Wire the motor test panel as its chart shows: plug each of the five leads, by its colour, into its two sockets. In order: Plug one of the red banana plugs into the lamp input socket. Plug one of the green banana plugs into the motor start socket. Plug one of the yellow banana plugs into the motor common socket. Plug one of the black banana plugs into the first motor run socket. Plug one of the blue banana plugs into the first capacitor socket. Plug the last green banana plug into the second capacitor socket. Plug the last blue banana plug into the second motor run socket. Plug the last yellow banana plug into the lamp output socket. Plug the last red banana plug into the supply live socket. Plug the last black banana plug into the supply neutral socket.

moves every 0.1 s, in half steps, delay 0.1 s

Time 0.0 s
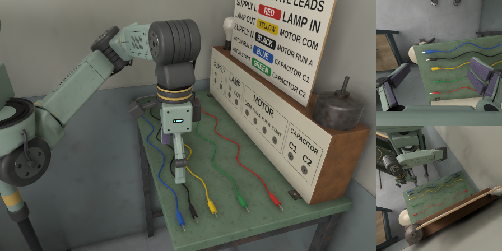C531 R492593365500600500484500599120e448556441

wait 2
R499500497499498502500
R496502494497494501500
R493502491495492502500
R490504488494488506500
R486504485491484507500
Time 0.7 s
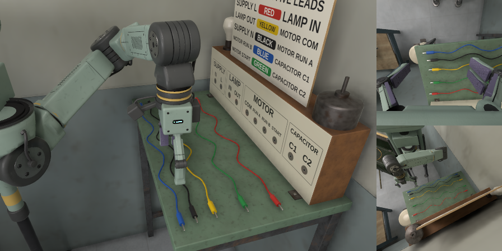C531 R491593364499600497480502598120e448557441

R484504479488480509500e490496503
R479504476488476510500e488494504
R478504473486472514500e490494503
R475504468485468518500e492498504
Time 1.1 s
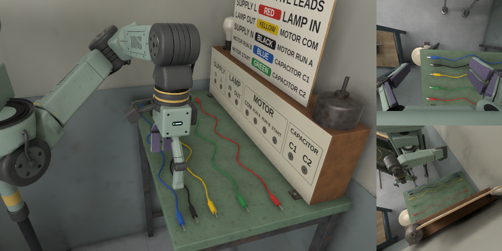C531 R487594360493599489465508593120e446556442

R472502465484464520500e490498505
R469498461484462522500e489500507
R468494459482458526500e487498506
R467492456482452532500e487498508
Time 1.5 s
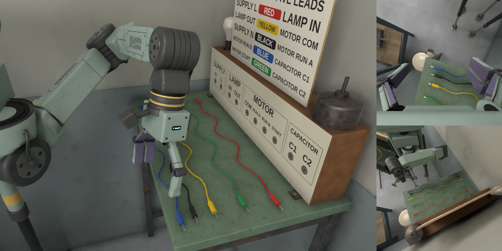C531 R482594353485596477444511582120e445555442

R469488455483450536500e487498508
R469484451483446541500
R471478449485442543500
R474472448484438550500
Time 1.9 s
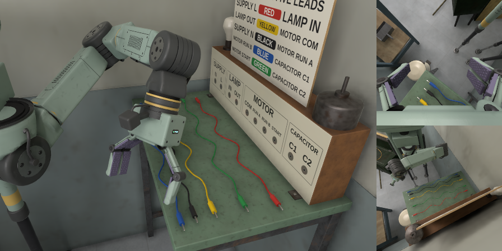C531 R476592344474587458417502556120e442554443

R478466450484438556500
R484462450486436563500
R490458450487432567500e482502508
R500454453489432573500e481502510
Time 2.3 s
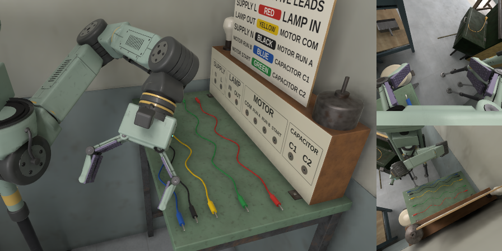C531 R471585333467570437406469515120e438552444

R509450457489432579500e482502508
R520448461489434585500e480498508
R531448466489432591500e478498507
R542450472487434597500e476498508
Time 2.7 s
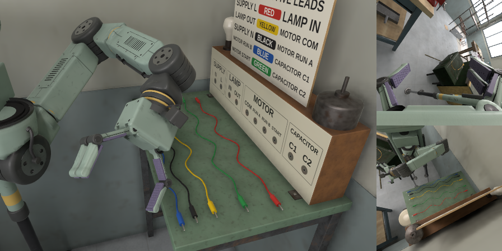C531 R473574323472543414446419477120e433551446

R554454481486434603500e476498508
R563460491485436607500e476498506
R572466500482438610500e476498508
R582474508478438615500e476498506
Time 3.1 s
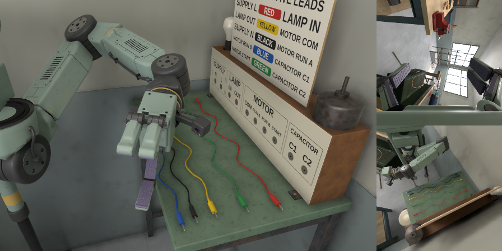C531 R483566319489522403516404476120e430550446

R587478512472440613500e481498506
R585478507467444599500e490500503
R570482493471452570500e506504500
R553498476485460535500e523506495
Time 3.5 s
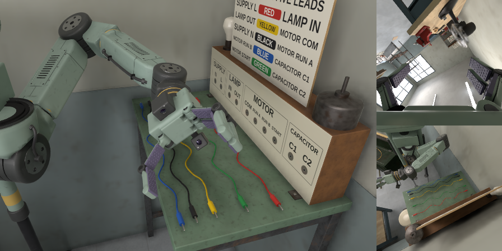C531 R500561321520506402582444513120e426549447

R536518466508468501500e532504492
R520538462526476480500e538504488
R508556467532480492500
R498568482520480533500e527504490
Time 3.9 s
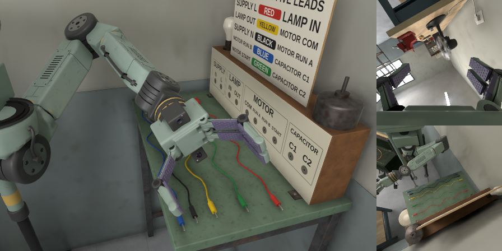C531 R509565314543511410580450532120e434550445

R488574498504474567500
R473582505497472586500
R459586507500472589500e508498494
R455586512507470587500e515502495
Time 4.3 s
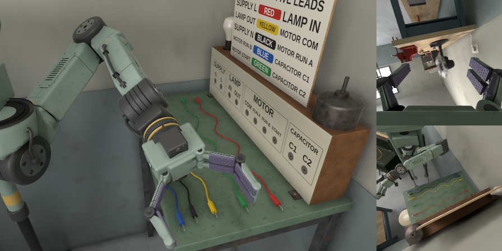C531 R505581314546536419588491546120e436550444

R474568525515468571500e525512496
R503546539520468552500e529516496
R521528548523466538500e530514494
R524518551525466530500e531512492
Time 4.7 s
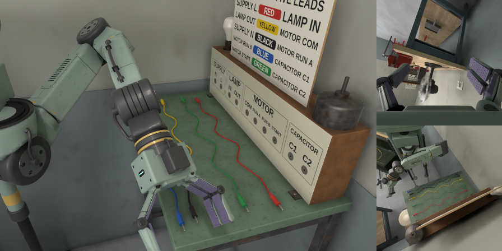C531 R501593319540561432574523564120e440552443

R521512554524466528500e529512489
R517508555523468525500e529512491
R514506556521468524500e527510490
R510502555520470522500e525510490
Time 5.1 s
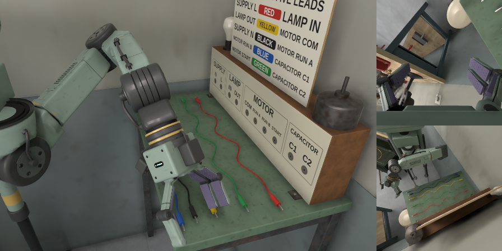C531 R504597331538581455548524584120e447556442

R506500553520470520500e523508489
R503496550519472517500e523508489
R500496547518474515500e520508490
R500494547516474514500e520510490
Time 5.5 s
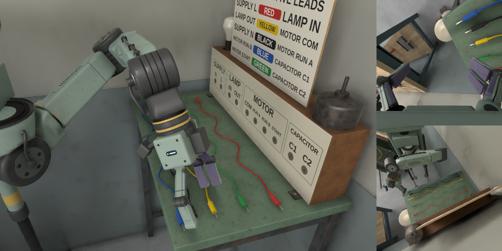C531 R505597341534590471529519594120e450558441

R499492544516476514500e519508490
R499492540515478512500e518508492
R496492535514482509500e516506491
R497492531512484508500e513504494
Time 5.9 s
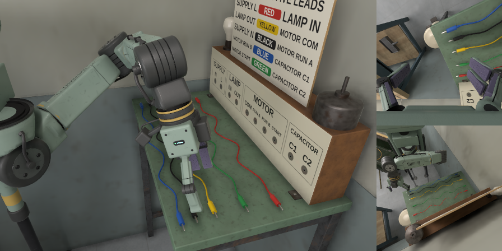C531 R504596350528595487511511599120e454560439

R496492528512486508500e511502493
R496494524510488508500e509500493
R495494520509490505500e508504496
R497494516505492504500e508506496
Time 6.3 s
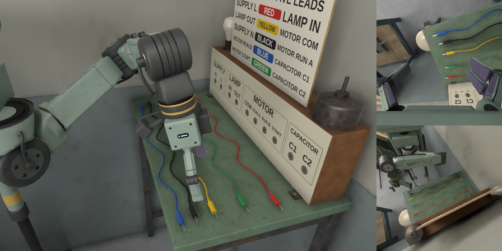C531 R502594356522597497499503600120e456561438

R498496512504494501500e505504498
R500498506504496501500
hold
R500500500
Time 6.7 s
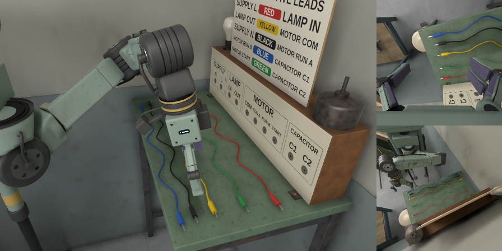C531 R502593359521598501495500600120e457561437

hold
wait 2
B503504500
B508513500
B515523500
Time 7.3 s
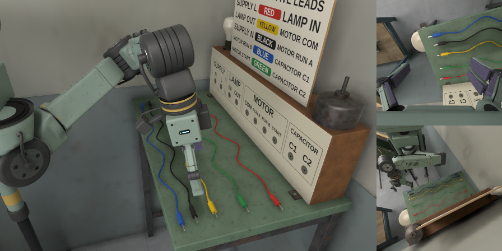C531 R502593359521598501496500600120e457561438

B520531500
B522533500
B519530500
B514522500
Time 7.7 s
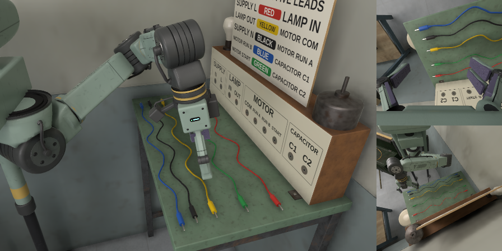C531 R509593373521598501496500600120e464561453

B508513500
hold
hold
hold
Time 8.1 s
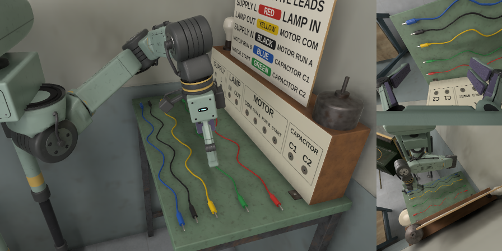C531 R511593379521598501496500600120e465561457

hold
hold
hold
R509502499500508500460
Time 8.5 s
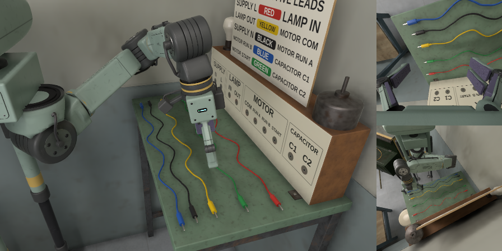C531 R510593378521598501496500600120e465561457

R520506499500518500460
R534512495500530500460
R543514494500538500460
R551516495500546500460
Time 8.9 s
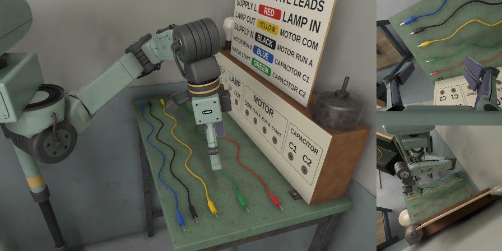C531 R515595377521598498511500599103e468564456

R555518494500548500460e524532492
R556518492501550498460e511508493
R554518492501550498460e510500491
R553518494501550498460e517514489
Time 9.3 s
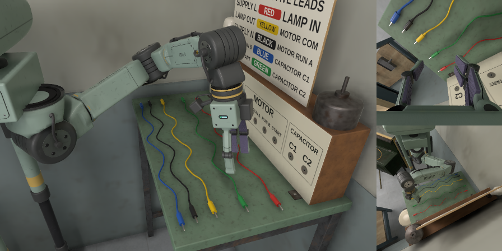C531 R527598376518598491544500590066e472570455

R551520495498548499465e524528487
R549524494498550499500
R549526494501550498500
R547532493501548498500
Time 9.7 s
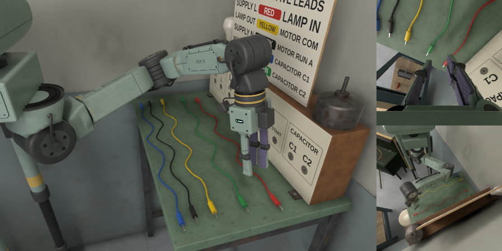C531 R538604375513598484576500565026e478576451

R547538493501548498500
R544542496500546500500
R538540494501542498500e520522480
R527532497501532498500
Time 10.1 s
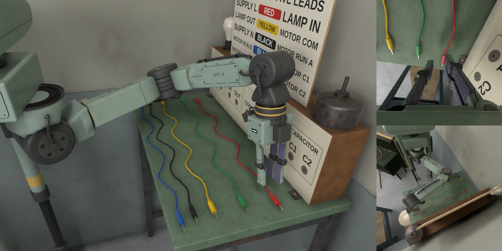C531 R546611374507598481592501540026e483582447

R518520498501522498500
R509510499
hold
hold
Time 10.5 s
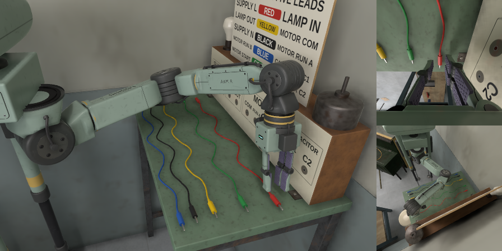C531 R550615373505598480596500528027e485584444

hold
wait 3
R500502500
R503506499
R505510498
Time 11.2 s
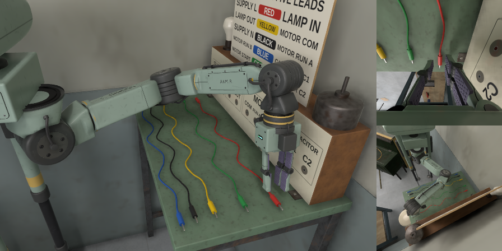C531 R550615373506598481596500528027e485585445

R505512498
R503512499
R500512500
R500510500
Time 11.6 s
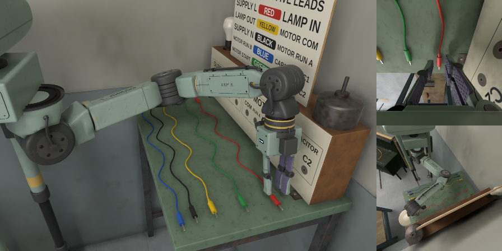C531 R550617373506598481596500528027e485586444

R500510500
R500510500
R500510500
R500508500
